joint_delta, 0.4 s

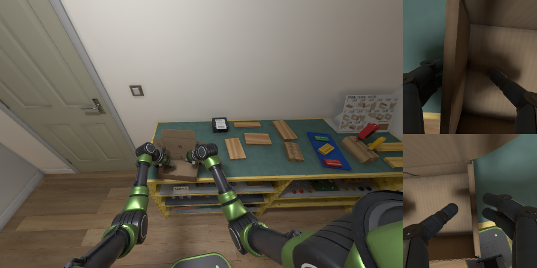R joints -15 14 96 27 -76 114, 612 -55 90, 31 -8 -95, -25 -97 0, 33, tips 0 -25 145, 12 26 146, -12 24 146. L joints -2 25 71 36 -91 75, 658 146 25, 27 5 -96, -23 -97 -11, 55, tips 0 36 146, 12 -35 146, -12 -36 147. Torso joints 682. Base. Camera 110 -14 840, 70 -10 -71, -15 -99 0

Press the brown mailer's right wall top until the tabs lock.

R487539462517461548499t500500500i500499500m500500500 L494498484476511496499t500500501i500500500m500500500 T499 B500500500
